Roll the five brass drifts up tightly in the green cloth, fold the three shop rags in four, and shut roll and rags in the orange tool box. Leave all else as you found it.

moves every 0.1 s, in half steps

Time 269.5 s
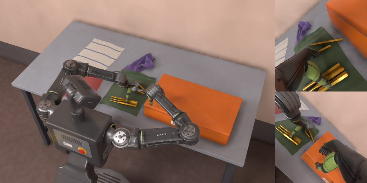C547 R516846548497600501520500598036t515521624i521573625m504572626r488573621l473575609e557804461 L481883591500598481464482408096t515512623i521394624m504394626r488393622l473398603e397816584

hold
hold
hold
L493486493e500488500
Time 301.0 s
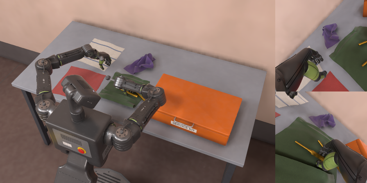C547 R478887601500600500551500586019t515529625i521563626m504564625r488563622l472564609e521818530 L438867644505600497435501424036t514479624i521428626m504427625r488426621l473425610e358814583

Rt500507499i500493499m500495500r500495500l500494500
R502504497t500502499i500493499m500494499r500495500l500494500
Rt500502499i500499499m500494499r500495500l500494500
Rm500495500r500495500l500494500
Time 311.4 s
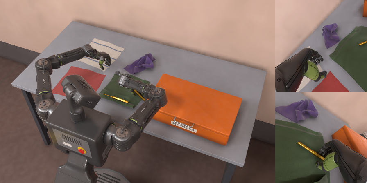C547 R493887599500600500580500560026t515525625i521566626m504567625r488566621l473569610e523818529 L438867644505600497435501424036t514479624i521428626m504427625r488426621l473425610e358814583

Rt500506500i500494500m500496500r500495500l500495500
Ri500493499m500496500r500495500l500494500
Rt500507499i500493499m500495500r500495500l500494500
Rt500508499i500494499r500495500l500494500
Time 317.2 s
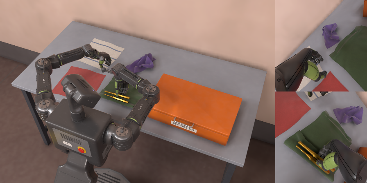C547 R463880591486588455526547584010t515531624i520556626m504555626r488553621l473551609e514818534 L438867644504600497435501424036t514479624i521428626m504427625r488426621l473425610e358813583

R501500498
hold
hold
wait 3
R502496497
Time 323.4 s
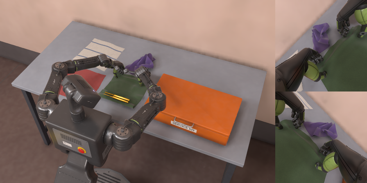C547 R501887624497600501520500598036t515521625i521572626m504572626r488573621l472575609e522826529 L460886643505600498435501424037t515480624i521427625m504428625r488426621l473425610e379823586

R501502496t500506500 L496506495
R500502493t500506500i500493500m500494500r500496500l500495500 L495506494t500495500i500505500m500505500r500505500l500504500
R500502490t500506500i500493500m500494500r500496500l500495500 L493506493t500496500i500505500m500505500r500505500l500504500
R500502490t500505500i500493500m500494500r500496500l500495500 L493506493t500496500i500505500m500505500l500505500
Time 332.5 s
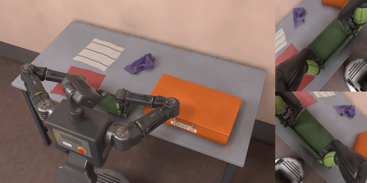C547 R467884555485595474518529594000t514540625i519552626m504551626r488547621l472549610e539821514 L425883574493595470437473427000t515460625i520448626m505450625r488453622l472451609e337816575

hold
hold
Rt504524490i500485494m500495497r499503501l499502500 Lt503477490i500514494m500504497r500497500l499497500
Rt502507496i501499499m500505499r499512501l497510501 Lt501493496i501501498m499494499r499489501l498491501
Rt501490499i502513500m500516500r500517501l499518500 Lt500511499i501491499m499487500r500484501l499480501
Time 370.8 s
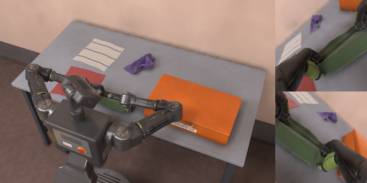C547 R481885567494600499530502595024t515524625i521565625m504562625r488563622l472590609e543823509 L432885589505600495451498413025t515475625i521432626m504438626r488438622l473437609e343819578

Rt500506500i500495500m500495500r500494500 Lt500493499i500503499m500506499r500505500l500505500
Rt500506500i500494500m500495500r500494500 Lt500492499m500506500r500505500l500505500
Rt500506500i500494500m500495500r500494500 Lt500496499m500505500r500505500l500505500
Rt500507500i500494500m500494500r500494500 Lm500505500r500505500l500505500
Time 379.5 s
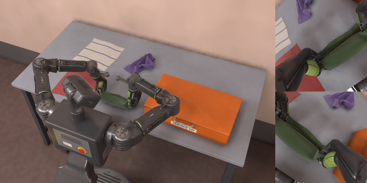C547 R482879571476587457525548584000t516538625i521553626m502547625r488547621l473585610e539817514 L434878593486587453456452424000t521457622i522440625m503453625r488453622l472451609e355811582

R502490504487500505500 L503490502487500505500
R500492503488500506500 L503490502489500505500
R500492500492500504500 L500492503492498504500
R503492500493500503500 L500494500495498504500m502510494
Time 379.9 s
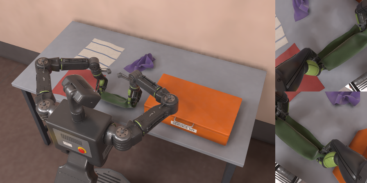C547 R482878572473582450523556580000t516538625i521553626m502547625r488547621l473585610e537817516 L434877593484582445458444429000t521454621i515439625m503454625r488453622l472451609e358811583

hold
L498496499500500500500t499472484
hold
hold
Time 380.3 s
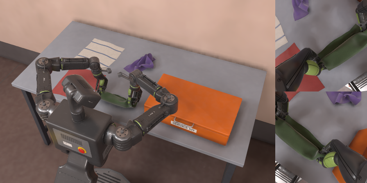C547 R482877572473581448523558579000t516538625i521553626m502547625r488547621l473585610e537817517 L434877593483581445458443429000t522453621i515439625m504454625r488453622l472451609e358812583

L501494498
hold
R500496497
R499496494 L498496496
R497498493 L497498493
R497498490 L497500490
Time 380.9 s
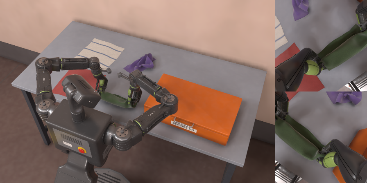C547 R482878571473581448523558579000t516538625i521553626m502547625r488547621l473585610e537817517 L434877593483582445458443429000t522453621i515439625m504454625r488453622l472451609e358812583

R496500488 L496502488
R496500488 L495502487
R495502487 L495498487
R495502487 L495498487
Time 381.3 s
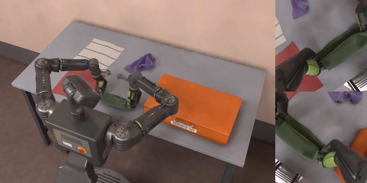C547 R481879569473581448523558579000t516538625i521553626m502547625r488547621l473585610e538818516 L433878590483582445458443429000t522453621i515439625m504454625r488453622l472451609e357812583

R495502487 L494500488
R495502487 L494504488
R495502487 L495504487
R495500487 L495504487
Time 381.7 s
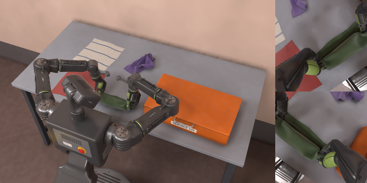C547 R480880567473581448523558579000t516538625i521553626m502547625r488547621l473585610e539819515 L432879588483582445458443429000t522453621i515439625m504454625r488453622l472451609e355812582

R496500488 L495504487
R496500485 L494504484e498494499
R496502485 L495502487e498494499
R496502488 L495502487
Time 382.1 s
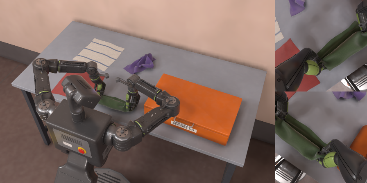C547 R479881564473581448523558579000t516538625i521553626m502547625r488547621l473585610e539819514 L431880586483582445458443429000t523453621i515439625m504454625r488453622l472451609e354812582

R497500490 L495500489
R497500490 L497500490
R497500493
L499500494
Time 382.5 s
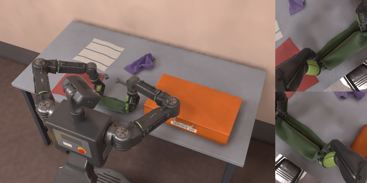C547 R479881563473581448523558579000t516538625i521553626m502547625r488547621l473585610e540819514 L430880584483582445458443429000t523453621i516439625m504454625r488453622l472451609e353812582

R498498496
hold
hold
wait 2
L500498497
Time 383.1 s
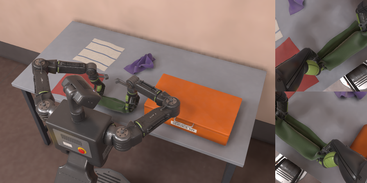C547 R478881563473581448523558578000t516538625i521553626m502547625r488547621l473585610e540819514 L430881584483582445458443429000t523453621i516439625m504454625r488453622l472451609e353812582

R499498494 L499498494
R497498493 L497498493
R497498490e500494500 L497498493
R497498490 L497498493
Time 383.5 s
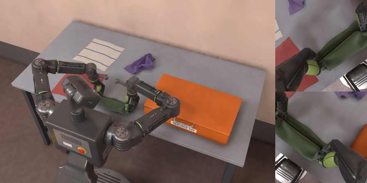C547 R478881562473581448523558578000t516538625i521553626m502547625r488547621l473585610e540819513 L430880583483582445458443429000t523453621i515439625m504454625r488453622l472451609e353812582

R499498492 L497498490
R497498493 L497498490
R497498490 L497498490
R497498490 L497498490
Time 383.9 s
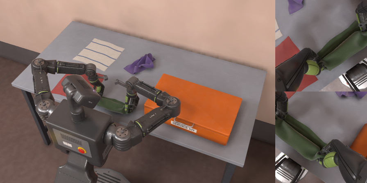C547 R477881561473581448523558578000t516538625i521553626m502547625r488547621l473585610e540819513 L429881582483582445458443429000t523453621i515439625m504454625r488453622l472451609e352812581

R497498490 L497498490
R497498493 L497498493
R497498493 L499498494
L499498494
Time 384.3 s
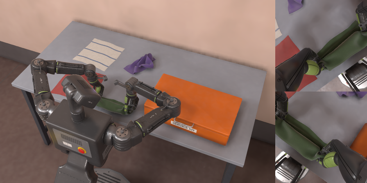C547 R477881559473581448523558579000t516538625i521553626m502547625r488547621l473585610e540819513 L429881581483582445458443429000t523453621i515439625m504454625r488453622l472451609e352812581

R499498494 L499498494
hold
hold
L500498497
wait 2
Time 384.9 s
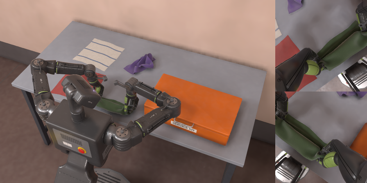C547 R477881559473581448523558578000t516538625i521553626m502547625r488547621l473585610e541819513 L429881581483582445458443429000t523453621i515439625m504454625r488453622l472451609e351812581

R500498500 L500498500
R502498504 L502500504
R504498508 L504500508
R506500512 L506500512
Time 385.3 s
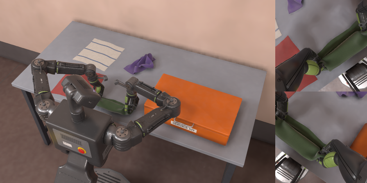C547 R477881560473581448523558578000t516538625i521553626m502547625r488547621l473585610e540819513 L429881582483581444458443429000t523453621i516439625m504454625r488453622l472451609e352812581

R505500513 L507500515
R505500513 L508500513
R506500512 L506500512500500500500
R506498512 L506500512
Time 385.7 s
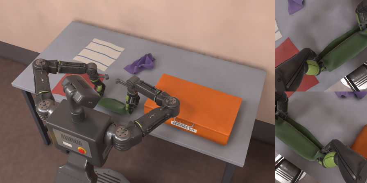C547 R479882563473581448522558578000t516538625i521553626m502547625r488547621l473585610e539819514 L431882585483581444458443429000t523453621i516439625m504455624r488453622l472451609e354813582

R505498513 L505498513
R505500513 L505498513
R506500512 L505500513
R506500512 L506500512
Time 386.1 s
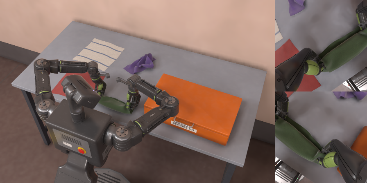C547 R480882566473581448522558578000t516538625i521553626m502547625r488547621l473585610e539820515 L432882588483581444458443429000t523453621i516439625m504455624r488453622l472451609e356813582

R507500515 L506500512
R507498515 L508500513
R505498513 L507500515
R506500512 L505498513
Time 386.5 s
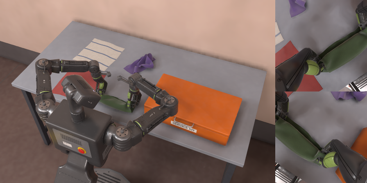C547 R481882569473581448522558578000t516538625i521553626m502547625r488547621l473585610e537820516 L433882591483581444458443429000t523453621i516439625m504455624r488453622l472451609e358814583

R506500512 L506498512
R506498512 L506500512
R506498512 L506500512
R505500511 L506500509
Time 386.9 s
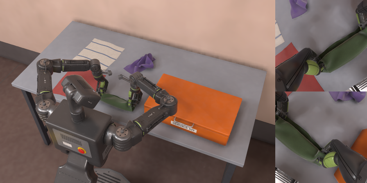C547 R483883572473581448522558578000t516538625i521553626m502547625r488547621l473585610e537821517 L435882594483581444458443429000t523453621i516439625m504455624r488453622l472451609e359814584

R503500507 L504500505
R502498504 L502500504
hold
hold
R500498500
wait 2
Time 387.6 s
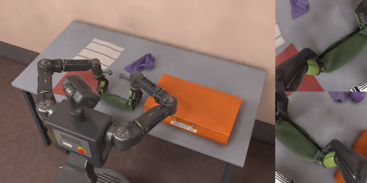C547 R483883574473581448523558578000t516538625i521553626m502547625r488547621l473585610e536821518 L435882595483581444458443429000t523453621i516439625m504455624r488453622l472451609e360814584

R501498498t504538479i497475488r500501500 Lt498474484
Rt502527487i499485493m502496496r499505501l500498500 L498498499t496485491i504516494m500500498r499493501l498494501
R502496497t500502497i500507500m501513500r498516502l500495500 L497496500t493509501i505500499m499480504r499484501l498482501
R505494496t498484499i499519499m500525501r499522501l499496500 L497494500t492526503i505488500m499476501r499472502l500478500
R505490496506500499500t498479500i499523500m501520500r500524501l500495499 L496492499504500498500t491528503i503486500m500474501r500482499l501483499
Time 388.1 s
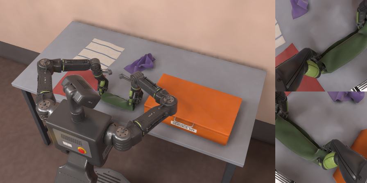C547 R484882573473581449523557579017t516532623i522564626m503564626r486564623l472580610e536821517 L435882595483581444458443429018t517468623i521433625m503436626r486432624l471432610e360814584

R503490495508500499500t498479501i498518498m502517499r500511499 L494490498508500496500t495523501i502486500m501485498r501492498
R502488494511500495500t500491501i499507499m501507499r501507499e510486490 L494488498511500495500t499509501i500495500m501493500r501496498l501493499
R502488494512500494500t500498500i499500499l500499500e509482491 L495486497512500496500t500501500m500498500
R503484495515500493500 L494484498515500496500i499502500e480482493
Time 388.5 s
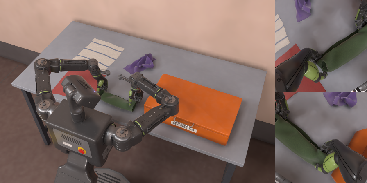C547 R485880573476586456525550583042t515518624i521575625m504575625r487575622l472577609e539818515 L433880596486586452456451425042t515482624i521424625m504425625r487425621l472424609e356813583

R505482493516500494500t500501500 L494482498517500493500
R505476493519500494500 L495476497519500491500i500501500
R503474492520500492500 L495472497519500491500
R503468492521500491500 L495468497521500491500
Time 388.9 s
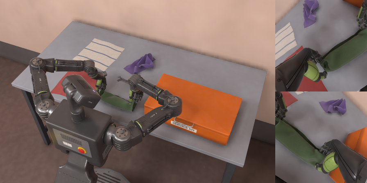C547 R486876572481593469527536589041t515519624i521575625m504575625r487575622l472577609e542815511 L433875596492593464454465419040t515481624i521426625m504425625r488425621l472423609e351810581

R502466494521500491500 L495466497521500491500
R502466494519500491500 L495466497519500491500
R500468493517500493500 L497466498517500493500
R502470494515500493500 L497470498515500493500
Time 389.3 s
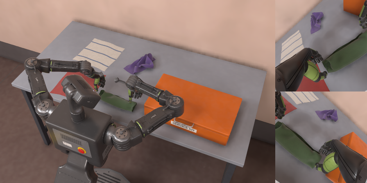C547 R486869572487598482529521594041t515519624i521575625m504575625r487575622l472577609e544811508 L432868596498598478452480415040t515481624i521426625m504425625r488425621l472423609e345808578

R501474496512500494500 L498474496513500495500
R500480497510500497500 L498480496510500497500
R500486497506500499500 L500486497506500499500
hold
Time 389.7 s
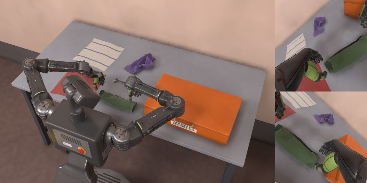C547 R486865572489599488529515594041t515519624i521575625m504575625r487575622l472577609e544809507 L432865596500599484452486414040t515481624i521426625m504425625r488425621l472423609e343807577

hold
R501498498
hold
B501500500
B507501500
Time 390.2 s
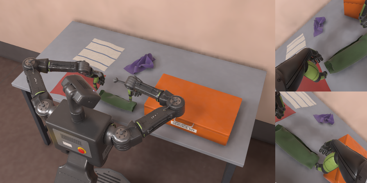C547 R486865572489599488529515594041t515519624i521575625m504575625r487575622l472577609e545809507 L432865596500599484452486414040t515481624i521426625m504425625r488425621l472423609e343807577

B517502500
B529503500
R501504506500500500500 B540504501
R503504507 B548504501
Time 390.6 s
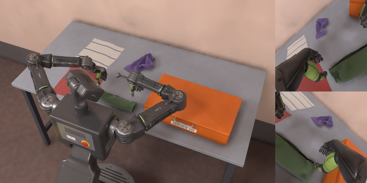C547 R490865585489599488529514595041t515519624i521575625m504575625r487575622l472577609e548809518 L435865609500599484452486413040t515481624i521426625m504425625r488425621l472423609e347807588

B553505501
B554505500
B550505500
B544504501
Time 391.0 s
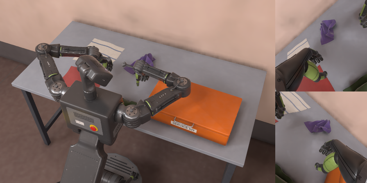C547 R498866608489599488529515594041t515519624i521575625m504575625r487575622l472577609e555809539 L443865632500599484452486414040t515481624i521426625m504425625r488425621l472423609e353807609

L497494493501500498500 B536504501
B525503500
B513501500
hold
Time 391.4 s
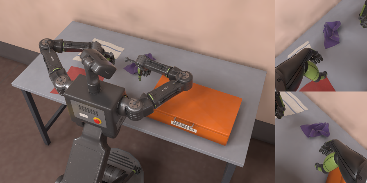C547 R500866616489599488529515595041t515519624i521575625m504575625r487575622l472577609e559809551 L445865641500599484452486414040t515481624i521426625m504425625r488425621l472423609e356807620

hold
hold
hold
hold
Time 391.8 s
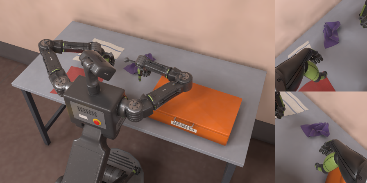C547 R500865615489599488529514595041t515519624i521575625m504575625r487575622l472577609e558809550 L445865640501599484452486413040t515481624i521426625m504425625r488425621l472423609e356807620

hold
hold
hold
hold
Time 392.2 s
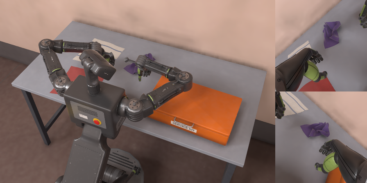C547 R500865616489599488529515595041t515519624i521575625m504575625r487575622l472577609e558809551 L445865640500599484452486413040t515481624i521426625m504425625r488425621l472423609e356807620

R500498500t500501500r500498500l500498500 L500498500i500501500m500501500r500501500l500502500
R506496509501498498500t500504499 L504496508503502500500t500497500i500502500r500502500
R512494518504498498500t501516497i500493499m500497499 L511494515504506498500t501487498i500507499m500503499
R521488529507496497500t500505499i500499500m500499500 L516492526505508496500t500495500i500502500m500501500
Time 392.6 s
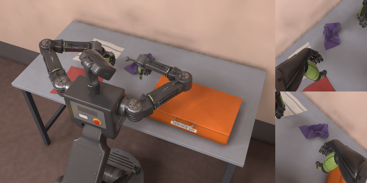C547 R501865618490599489528513595035t515524623i521573625m504574625r487573622l472575609e558809551 L446864642501599486450488414034t515477624i521428625m504427625r488426621l472425609e357807620

R527486538507494497500t501515497i500492499m500495499 L520490534507510497500t501487497i500507498m500505499
R527486541508494496500t499492502i500502501m500499501 L522490538508512499500t500506502i500497501m500500501
R526486543508494496500m500500501 L521490539508512496500t500507501
R528486544510494497500 L521488539509512494500
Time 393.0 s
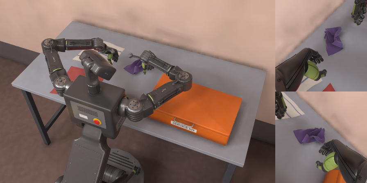C547 R507863627493600494524508597031t515525624i521571625m504572625r487573622l472575609e558810551 L451863651502600490443493418031t515475624i521429625m504428625r488427621l472425609e360807622

R527486541510494497500 L520488538508510496500
R524486536508494496500e498496503 L519490533507508497500
R520488531507496497500e497494505 L518492527507508497500
R516490523504498498500 L512494521507506497500
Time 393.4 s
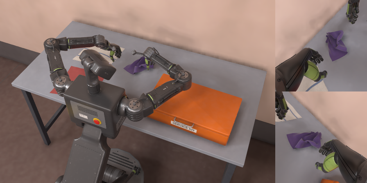C547 R513860637496600499520501598036t514521624i521572625m504572625r487573622l472575609e557809552 L455861659504600496437499423036t515479624i521428626m504428626r488427621l472425609e363808623

R511494515504498498500 L507494515504504498500
R505496506 L503496507
hold
hold
hold
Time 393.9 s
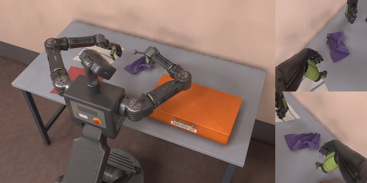C547 R514860638497600501519500598036t514521624i521572625m504572625r487573622l472575609e557809552 L456861661504600497436500423036t515479624i521428626m504428626r488427621l472425609e364808624

hold
hold
R498498499
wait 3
L508500499503506500500t500497500i500503500m500501500r500502500l500502500
L516502502503514500500t500491499i500506499m500503499
